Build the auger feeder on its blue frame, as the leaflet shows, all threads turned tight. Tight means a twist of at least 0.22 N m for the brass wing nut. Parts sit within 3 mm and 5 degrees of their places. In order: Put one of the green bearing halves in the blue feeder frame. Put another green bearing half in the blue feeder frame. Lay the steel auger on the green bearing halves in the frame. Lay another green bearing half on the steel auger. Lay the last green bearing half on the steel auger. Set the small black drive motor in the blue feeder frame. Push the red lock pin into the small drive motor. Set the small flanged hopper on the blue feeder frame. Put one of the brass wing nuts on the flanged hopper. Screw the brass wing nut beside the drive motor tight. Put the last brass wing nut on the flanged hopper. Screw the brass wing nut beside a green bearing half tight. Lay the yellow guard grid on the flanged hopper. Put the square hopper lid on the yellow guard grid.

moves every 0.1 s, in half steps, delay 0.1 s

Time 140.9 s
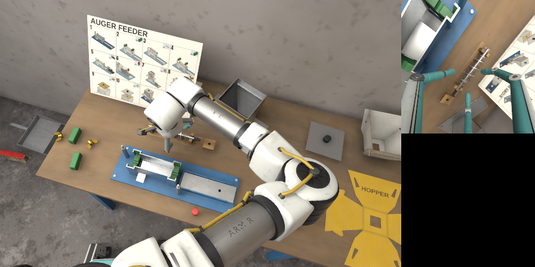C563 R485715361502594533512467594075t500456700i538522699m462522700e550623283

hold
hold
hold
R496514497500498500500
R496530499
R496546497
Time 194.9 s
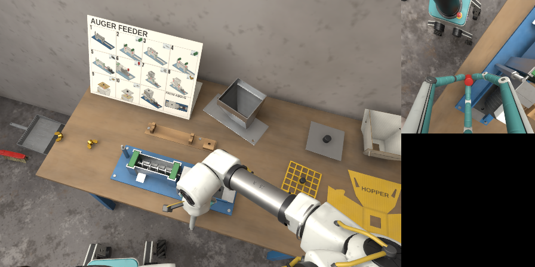C563 R506727295501600500519500598019t500485699i515508699m486508699e565608248

Ri489494496
Rm511494496
Rt500507498
R496494499
R500474500500502500500i489494496
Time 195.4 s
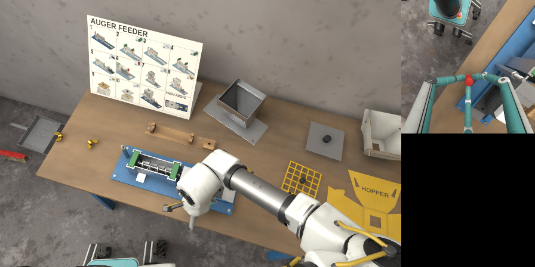C563 R506727295501600500519500598017t500487699i514508699m486508699e565608248

R505450505500508500500
R524424523502524500500
R547408543502544498500
R573406568505564497500e505452460
R587420581505578497500e501470470
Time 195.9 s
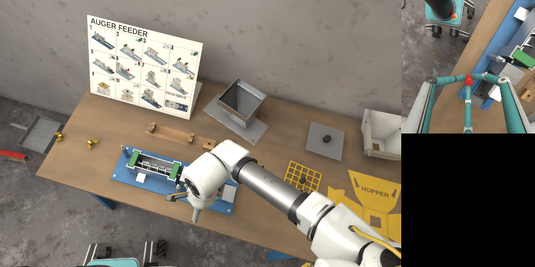C563 R510716299501600501533499594017t500487699i514508699m486508699e565602245

R585472580505576497500
R573526566505566497500
R547560543504544499500
R526566523
R509546508502510498500
